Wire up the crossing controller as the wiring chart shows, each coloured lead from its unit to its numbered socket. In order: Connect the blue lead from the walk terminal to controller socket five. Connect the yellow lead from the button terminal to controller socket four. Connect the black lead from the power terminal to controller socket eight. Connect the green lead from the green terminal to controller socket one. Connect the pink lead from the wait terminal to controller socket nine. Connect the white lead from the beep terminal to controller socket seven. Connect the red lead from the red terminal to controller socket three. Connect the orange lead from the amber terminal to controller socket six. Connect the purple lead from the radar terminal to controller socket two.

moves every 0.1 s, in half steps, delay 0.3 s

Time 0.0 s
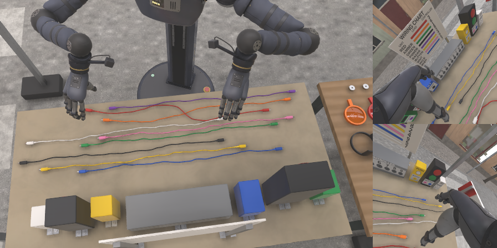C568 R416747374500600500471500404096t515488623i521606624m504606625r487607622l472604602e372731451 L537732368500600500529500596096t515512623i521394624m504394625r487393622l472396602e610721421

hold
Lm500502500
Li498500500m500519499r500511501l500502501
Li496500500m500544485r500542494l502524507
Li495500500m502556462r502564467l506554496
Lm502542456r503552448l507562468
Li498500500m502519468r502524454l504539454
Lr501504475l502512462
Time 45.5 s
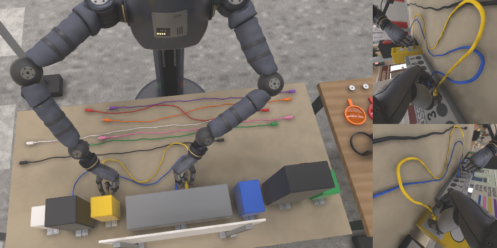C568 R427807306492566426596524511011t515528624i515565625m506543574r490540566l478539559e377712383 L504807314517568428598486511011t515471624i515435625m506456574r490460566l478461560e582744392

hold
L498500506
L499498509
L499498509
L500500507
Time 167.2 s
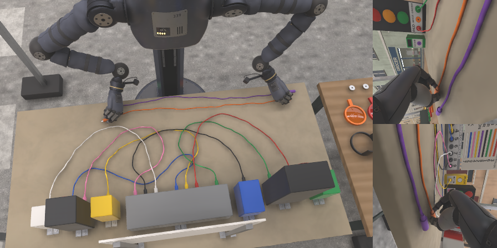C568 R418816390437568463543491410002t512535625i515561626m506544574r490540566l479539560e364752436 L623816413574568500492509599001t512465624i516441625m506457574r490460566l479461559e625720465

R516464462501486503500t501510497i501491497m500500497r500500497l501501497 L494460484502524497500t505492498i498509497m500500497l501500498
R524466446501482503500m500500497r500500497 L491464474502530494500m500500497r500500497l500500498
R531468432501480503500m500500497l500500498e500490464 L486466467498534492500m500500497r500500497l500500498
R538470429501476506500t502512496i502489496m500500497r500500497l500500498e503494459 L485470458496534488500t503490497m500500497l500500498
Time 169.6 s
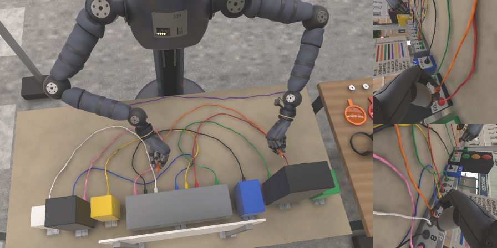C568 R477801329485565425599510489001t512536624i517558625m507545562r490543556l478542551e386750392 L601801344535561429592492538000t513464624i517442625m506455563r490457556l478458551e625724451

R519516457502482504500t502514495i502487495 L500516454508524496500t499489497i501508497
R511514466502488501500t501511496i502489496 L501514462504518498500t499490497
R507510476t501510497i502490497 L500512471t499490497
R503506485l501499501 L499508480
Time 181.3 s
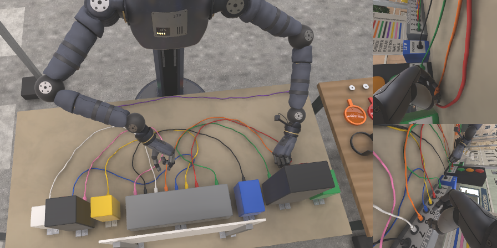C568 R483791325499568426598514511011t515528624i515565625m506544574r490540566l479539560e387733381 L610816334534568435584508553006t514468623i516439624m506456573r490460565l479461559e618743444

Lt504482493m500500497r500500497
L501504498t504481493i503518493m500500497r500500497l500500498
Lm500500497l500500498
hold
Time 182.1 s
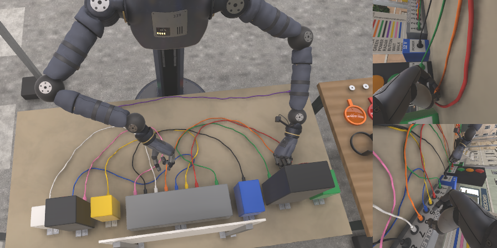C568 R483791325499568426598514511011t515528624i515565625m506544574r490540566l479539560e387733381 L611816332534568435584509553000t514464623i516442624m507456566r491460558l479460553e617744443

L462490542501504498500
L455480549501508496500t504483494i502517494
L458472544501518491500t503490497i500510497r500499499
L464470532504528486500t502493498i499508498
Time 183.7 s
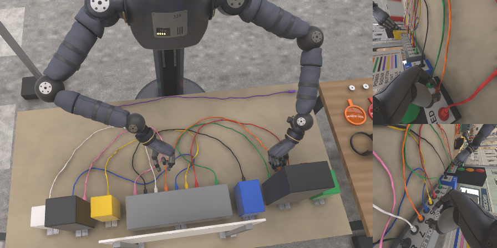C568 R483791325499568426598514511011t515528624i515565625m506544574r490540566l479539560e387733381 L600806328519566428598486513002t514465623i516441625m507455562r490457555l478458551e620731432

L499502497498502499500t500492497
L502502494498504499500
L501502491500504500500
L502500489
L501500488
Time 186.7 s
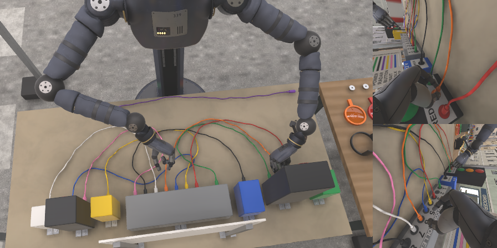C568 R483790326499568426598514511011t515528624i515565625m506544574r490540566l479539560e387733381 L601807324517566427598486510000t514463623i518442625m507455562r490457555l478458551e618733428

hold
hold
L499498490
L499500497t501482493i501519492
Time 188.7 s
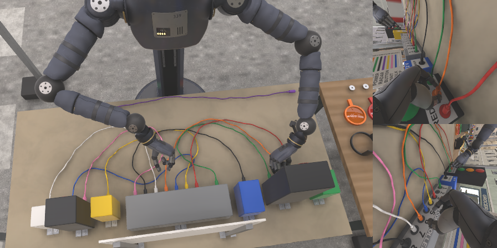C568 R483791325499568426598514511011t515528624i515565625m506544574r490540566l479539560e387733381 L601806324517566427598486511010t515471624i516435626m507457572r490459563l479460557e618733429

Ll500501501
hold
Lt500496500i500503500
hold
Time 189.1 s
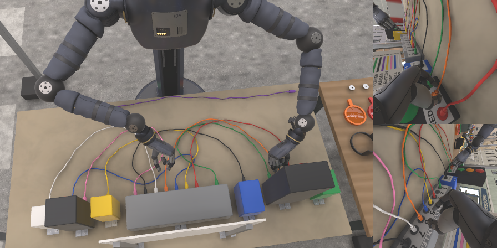C568 R483791325499568426598514511011t515528624i515565625m506544574r490540566l479539560e387733381 L601807328518567428598486511010t515471624i515435625m506457574r490460565l478460559e620732432

Li500504500
Lt500497499
Lt501492498i501507498m500500498r500500498l501499498
Lt500498500i500502500m501500500r499500500l501500500
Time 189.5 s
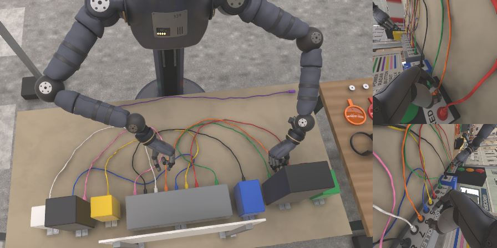C568 R483791325499568426598514511011t515528624i515565625m506544574r490540566l479539560e387733381 L601807328518567428598486511006t515468624i516437625m506457574r490460566l478461560e620732432

Lt501495499i501505499m500500498r500500498l501500499
Lt500499501i500501501m500500501r500500501l500500501
Lt500498501i500502501m500500501
Lt500501500i500499500
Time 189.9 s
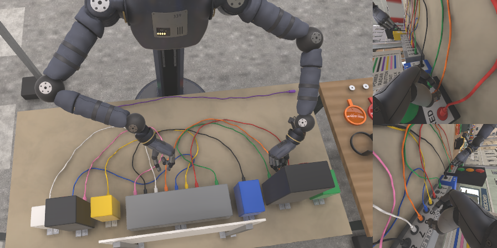C568 R483791325499568426598514511011t515528624i515565625m506544574r490540566l479539560e387733381 L601807328518567428598486511000t515463624i516442625m506457573r490460565l479461559e620732432

Lt500495498i501505498m500500499r500500499l500500499
Lt501489495i502511495m500500497r500500497l500500497
Lt500490496i501510496l501500497
Lt500490496i501510496m500500497r500500497
Lm500500497r500500497l501499498
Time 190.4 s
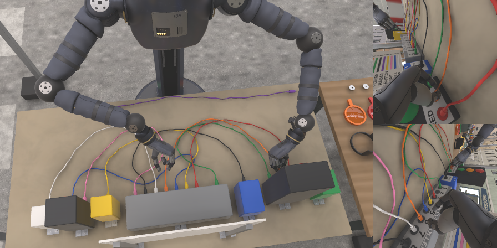C568 R483791325499568426598514511011t515528624i515565625m506544574r490540566l479539560e387733381 L601807328518567428598486511000t516462624i517443625m506456573r490460565l479461559e620732432

L498498499t501490497i502510497m500500497l501500498
L498498496m500500497r500500497l500500498
L500498493t501489496i502511496m500500497r500500497l500500498
L502496489t501488496i502512496m500500497l500500498
L504496486m500500497r500499497l500499498
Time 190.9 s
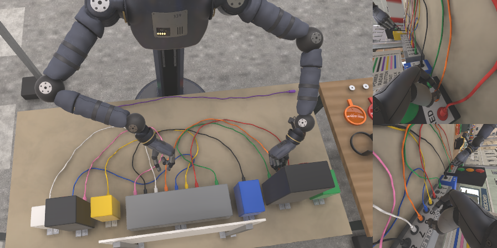C568 R483791325499568426598514511011t515528624i515565625m506544574r490540566l479539560e387733381 L600807328518568428598486511000t516461623i516444624m506456569r490460561l479460555e620732431

L505494482m500500497l500499498
L506494477
L507494471
L506496470t498487496m500499499r499499499l500499499
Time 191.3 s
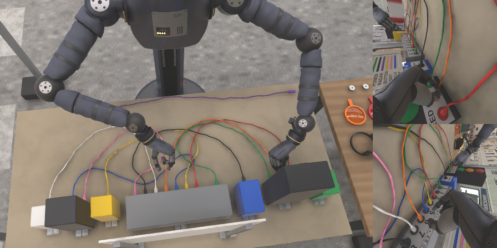C568 R483791326499568426598514511011t515528624i515565625m506544574r490540566l479539560e387733381 L601807327517568429598486511000t517461623i518444625m507456565r490459558l479460552e619732431

L505496472
L503498481
L499502497
L500502500
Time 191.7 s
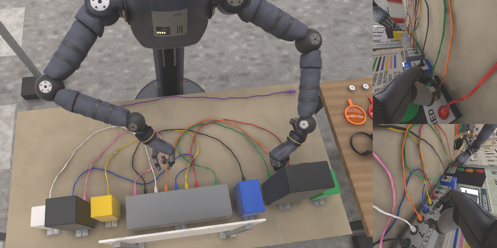C568 R483790326499567426598514511011t515528624i515565625m506544574r490540566l479539560e387733380 L601806325517568429598486510000t519461624i518444625m507456563r490459556l478459551e618732429

Li501513495r500499500
hold
hold
R500500500 L499500497t499488496i501511496m500500501l500500501
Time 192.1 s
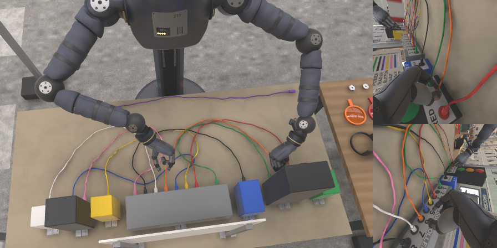C568 R483791325498568426598514511011t515528624i515565625m506544574r490540566l479539560e387733381 L601806326518568428598486511000t518461624i517444625m507455563r490458556l478458551e619732430

L500500500t498497498i500503498m500502503r500501502l500500503
R499498502 L499498502t498507500i499494500m500502507r500502507l501502506
R498494506 L499494504t498510500i499492500m500501510r500502509l501502507
R496482514498502499500 L500482514t498510501i499491501
R492472523498506499500 L500472524499496502500i499495501r500500504l500501503
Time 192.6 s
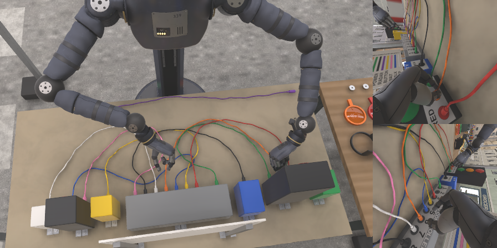C568 R483791325498568426598514511011t515528624i515565625m506544574r490540566l479539560e387733381 L601807326518568428598486511000t517462624i516443625m507456565r490458557l478458552e619732430

R486472532499514497500 L503470531496488502500t500502500
R481476535498524496500 L504474537495478504500m500500501
R475482541496530495500 L505476547492472504500
R470484545494532494500 L508476553489472505500
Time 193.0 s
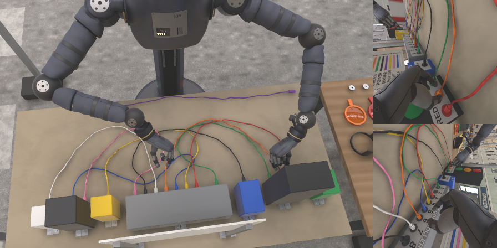C568 R481786329496567426599514508011t515528624i515565625m506544574r490540566l479539560e385733382 L601802329519567428598487514011t515472625i515435626m507457573r490460566l478461559e621729434

R468488541493530496500 L510482553491474503500
R471494533495526497500 L509486547492478502500
R472498527498524496500 L509490547492480504500
R468502527496526495500e493516517 L514490558491476503500
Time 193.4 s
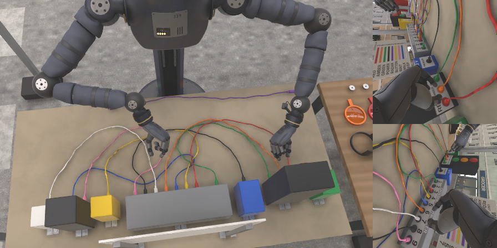C568 R476783337485566426599510488011t515528624i515565625m506544574r490540566l479539560e382738388 L603797339530564429594491532011t515471624i515435626m507457574r490460566l478461559e625721445

R464506529495532497500 L517488572488472504500
R459510528495534497500 L519488580488470504500
R460514524496534495500 L520492585491468503500
R459518521496536495500 L523496588492468502500
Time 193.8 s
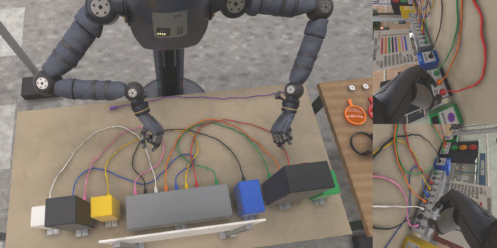C568 R467782345470564429594505465011t515528624i515565625m506544574r490540566l479539560e379743392 L607794352543559432586496551011t515471624i515435626m507457574r490460566l478461559e627716455

R461522522495536497500 L526498587492468502500
R461526527498536496500 L528502588495468504500
R461530534498534496500 L528504588497468505500
R463532538498534496500e508528520 L528506588498468503500
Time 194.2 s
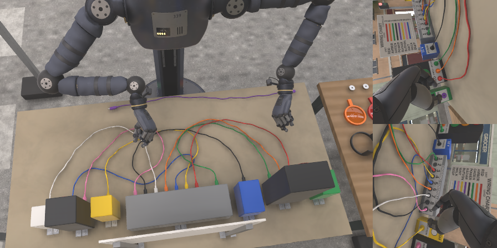C568 R458785350455563437581500441011t515528624i515565625m506544574r490540566l479539560e380749397 L612792372557556440571503570011t515471624i515435626m507457574r490460566l478461559e627705462

R466534540499536494500 L527508585501466503500
R469534539499536494500 L528510581501466506500
R471534543501534496500 L525512577503468507500
R465530559499528497500 L523516571504468508500
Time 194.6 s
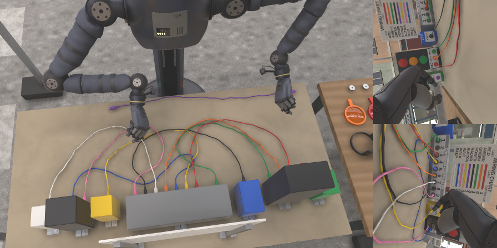C568 R450791357443564448565497424011t515528624i515565625m506544574r490540566l479539560e381756402 L617793389567557451555507583011t515471624i515435626m507457574r490460566l478461559e626697465

R457526575499522497500 L521518565504466508500
R452520583499518497500e472516578 L519520558503466507500
R450516585498514499500e468516601 L516522552502468508500
R450516582498514499500e469508607 L514524541502470508500
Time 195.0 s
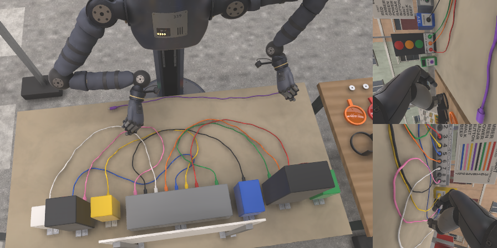C568 R442798369435566463544494411011t515528624i515565625m506544574r490540566l479539560e382762409 L623796407573561470532508594011t515471624i515435626m507457574r490460566l478461559e626695465

R453516577498514499500e473498602 L512524529501470506500
R461516565500514500500e480496590 L508522517499474504500
R467516553500512500500e488494576 L505520511498480503500
R475514537498508499500e492492555 L501518506499486502500
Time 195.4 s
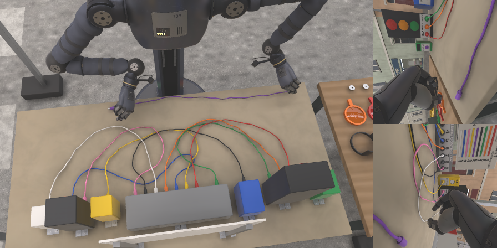C568 R430803390432568472532492405011t515528624i515565625m506544574r490540566l479539560e376765429 L628802420574567492504508600011t515471624i515435626m507457574r490460566l478461559e626698465

R486514524500506500500e495494535 L501514503500492500500
R494510513e499498516 L500508500
hold
R498500499500500500500
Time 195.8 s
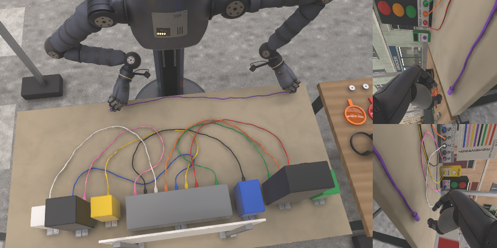C568 R424806400431568476524491403011t515528624i515565625m506544574r490540566l479539560e372763446 L628806423573568501490509599011t515471624i515435626m507457574r490460566l478461559e627704464

hold
R500500500 L500500500
R502506504500496500500 L503508502
R503514509500492500500e498496518 L507518504500504500500
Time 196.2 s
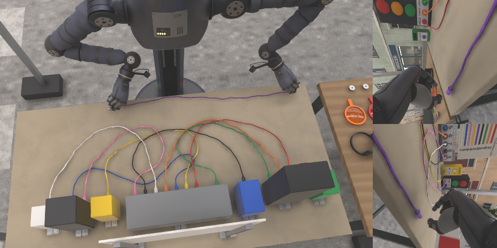C568 R423807401430568477523491403011t515528624i515565625m506544574r490540566l479539560e372763448 L629807423573568502490509599011t515471624i515435626m507457574r490460566l478461559e627705464

R502524511500492500500e498496528 L507526504500506500500
R503530509500492500500e499498519 L505530503500504500500
R503530507500494500500 L502528501
R501526503t500502500i500497500 L500524500t500498500i501505499
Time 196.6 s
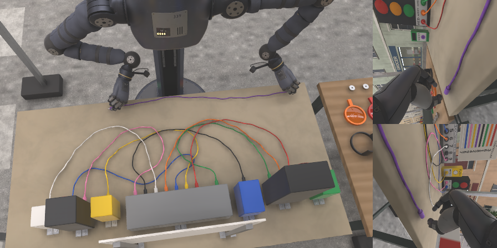C568 R423809402431568475527492404011t515528624i515565625m506544574r490540566l479539560e372762450 L630809423573568500492508599011t515471624i515435626m507457574r490460566l478461559e627706463

R500522500t500504500i500495500 L500520500t500496501i501507500
R500516500i500495500 L500514500t500496500
R500508500t500504500i500495500 L502508501t501496500i500505500
Ri501495500 Lt502495500i500506500
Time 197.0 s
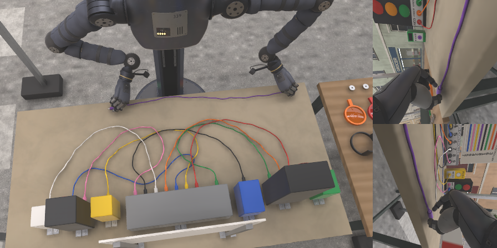C568 R424815403432568472530491405009t515529624i515564626m506544574r490540566l479539560e372762452 L630815424573568500493508599009t515471624i515437625m507457574r490460566l478461559e627711463

Rt503503501i501494500 L501504498t503498500i500502499
Rt503502500i501496499 Lt504493498i502509497m500500499r500500499
R500502500t504511496i502488495m500500498r500500498l500500498 L501502498t504483494i503517492m500500497r500500497l501499498
R500500500t505520492i504480491m500500497r500500497l501500497 L501500498t506476491i505524489
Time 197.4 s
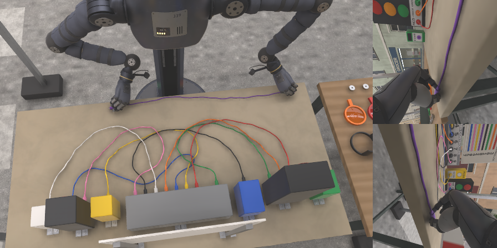C568 R424816404432568472530491405004t512532624i516559626m506544574r490540566l479539560e373763453 L630816424574568499493509599003t512467624i516441626m507457574r490460566l478461559e627713462

R503488495t505524490i504477489 L499486497t505477491m500500497r500500497l501499497
R511472491t504523491m500500497r500500497l501501497 L501470496500502500500t505477491m500500497r500500497
R526464476500492500500t504519493i500480491m500500497r500500497 L501462491501510498500t503483494i503517494m500500497l500500498
R538464461501484503500t505512497i499487495m500500497l500500498 L500464486504518498500t503490497i502510497m500500497r500500497l500500498
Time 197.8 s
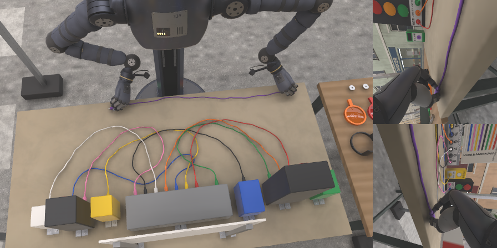C568 R424816403432568472530491405002t513534624i517557625m506544573r490540564l479539558e373763452 L630816424574568500493508599001t513466624i516443625m507457572r490460564l479460558e627713463

R552466448502480504500t506508498i497491496m500500497r500500497l500500498 L501466477506524494500m500500497l500500498
R562470440502478504500t508508498i495491496m500500497l500500498 L501466469509530494500i502511496m500500497r500499497l500499498
R570472439501476503500i499491497m500500497r500501497l500501498e537532452 L502470461509532497500t502490497m500500497r500499497l500499498
R573472441499474504500t504512497i501490497m500500497l500501498e539530449 L504472455509532497500t502488497i502512496m500500497l500499498
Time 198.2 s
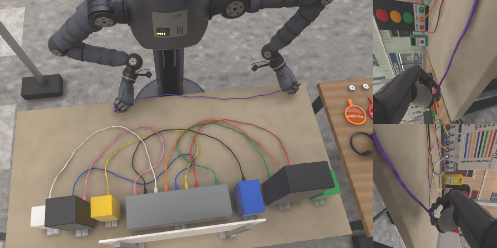C568 R431808397433567468537492408000t511535623i521556625m506544569r490540561l479540555e374765450 L630808421574567494502506600002t513466624i516443626m507457568r490460560l479460555e627705464

R574474446501470506500t501511497i501491497m500500497r500501498l500501498e538526451 L504476447509532497500r500499498l500499498
R577476453501466506500t500513496i502488496e537522452 L505478443509532497500t502485495i502514494m500499498
R580480460499466504500t500516495i503486495m500501498r499501499l500501499e537518452 L503482437511532495500t502483494i502517493
R578484463499466504500t500518493i503483493 L504486433511532495500t502481493i502519492r499499499
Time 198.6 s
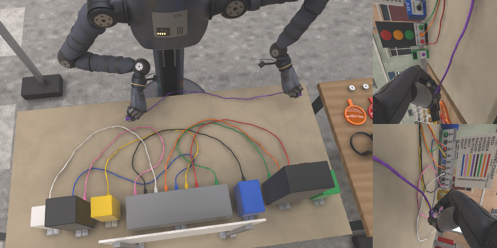C568 R447802383438565456554495416002t517533624i516557625m506544565r490541558l479541552e383772440 L631802411574565481526499596002t514467624i517443626m507456564r490459557l478459552e626696465

R580488460501466506500t501520493i503481492r499501499 L506488430509532497500t503479492i503521491
R582492454502466504500t502522491i503479490r500501499 L507490425509532497500t504476491i504523490
R582494449502470504500t503523491i504478490 L506496422509532494500t504477491
R579498447502472504500r500501499 L505500421507532493500
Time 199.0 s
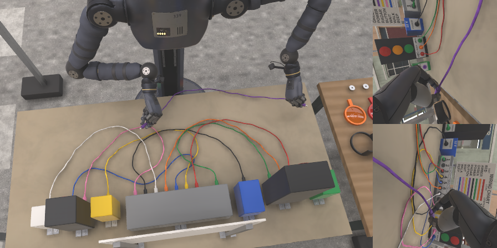C568 R464798373449563441574498433002t515534624i516557625m506545563r490542557l478542551e391776430 L631798397570564468549490587002t513466624i516443625m507455563r490458556l478458551e625692465

R578502444503474502500e542496437 L506502420506532494500t507477491r500499500
R578504441503474502500 L506504420506532494500
R574504439505474503500 L506506420504532493500
R573506438505474503500 L506508420504532493500
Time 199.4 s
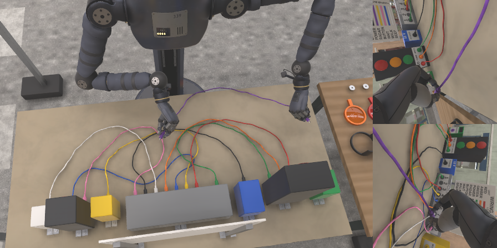C568 R483797361461562432587503452001t513534624i518556625m506545563r490543556l478542551e402778418 L633797379563563456568482571000t510465623i519444626m507455563r490458556l478458551e626696464

R573508438505474503500 L506510420504532493500t509478491
R572510435505474503500 L505512421503534492500t509480493i501520491
R569514433505472503500 L504514426502534494500t510478491i502523489
R565516432505470503500 L506516430504532493500t509481493i500521491
